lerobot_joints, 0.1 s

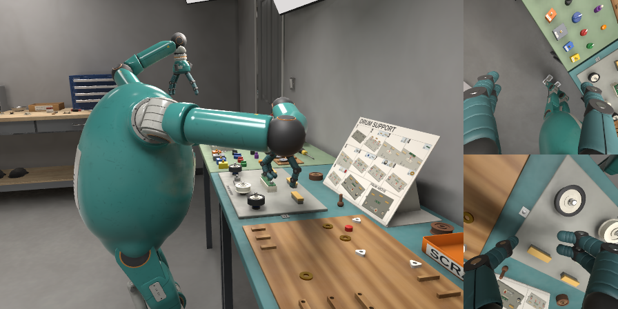R joints 73 62 -57 117 -92 94 131, 397 -181 100, -1 3 -100, -47 88 3, 59, tips 0 -45 144, 12 31 132, -12 31 132. L joints 103 124 -68 101 -68 114 -44, 249 542 348, 5 2 -100, 65 -76 2, 126, tips 0 75 145, 12 -74 147, -12 -74 147. Torso joints 483. Base. Camera -123 -1192 469, 32 92 -24, 94 -34 -2
{"right_j1.pos": 73.4, "right_j2.pos": 61.8, "right_j3.pos": -56.5, "right_j4.pos": 116.8, "right_j5.pos": -91.5, "right_j6.pos": 94.3, "right_j7.pos": 131.1, "right_grip.pos": 47, "right_thumb_x.pos": 0.0, "right_thumb_y.pos": -44.7, "right_thumb_z.pos": 144.4, "right_index_x.pos": 11.5, "right_index_y.pos": 31.2, "right_index_z.pos": 132.4, "right_middle_x.pos": -11.5, "right_middle_y.pos": 30.9, "right_middle_z.pos": 132.4, "left_j1.pos": 102.9, "left_j2.pos": 124.0, "left_j3.pos": -67.6, "left_j4.pos": 101.3, "left_j5.pos": -68.2, "left_j6.pos": 113.7, "left_j7.pos": -44.1, "left_grip.pos": 100, "left_thumb_x.pos": 0.0, "left_thumb_y.pos": 75.1, "left_thumb_z.pos": 145.4, "left_index_x.pos": 11.5, "left_index_y.pos": -74.0, "left_index_z.pos": 146.6, "left_middle_x.pos": -11.5, "left_middle_y.pos": -74.0, "left_middle_z.pos": 146.6, "t1.pos": 482.6, "forward.pos": 0.0, "left.pos": 0.0, "turn_left.pos": 0.0}

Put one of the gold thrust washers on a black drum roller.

{"right_j1.pos": 71.4, "right_j2.pos": 66.3, "right_j3.pos": -55.3, "right_j4.pos": 114.2, "right_j5.pos": -90.9, "right_j6.pos": 93.3, "right_j7.pos": 126.9, "right_grip.pos": 37, "right_thumb_x.pos": 0.0, "right_thumb_y.pos": -34.7, "right_thumb_z.pos": 132.4, "right_index_x.pos": 11.5, "right_index_y.pos": 28.2, "right_index_z.pos": 130.4, "right_middle_x.pos": -11.5, "right_middle_y.pos": 28.9, "right_middle_z.pos": 130.4, "left_j1.pos": 102.9, "left_j2.pos": 124.0, "left_j3.pos": -67.6, "left_j4.pos": 101.2, "left_j5.pos": -68.3, "left_j6.pos": 113.7, "left_j7.pos": -44.1, "left_grip.pos": 100, "left_thumb_x.pos": 0.0, "left_thumb_y.pos": 75.1, "left_thumb_z.pos": 145.4, "left_index_x.pos": 11.5, "left_index_y.pos": -74.0, "left_index_z.pos": 146.6, "left_middle_x.pos": -11.5, "left_middle_y.pos": -74.0, "left_middle_z.pos": 146.6, "t1.pos": 482.6, "forward.pos": -0.1, "left.pos": 0.0, "turn_left.pos": 0.0}
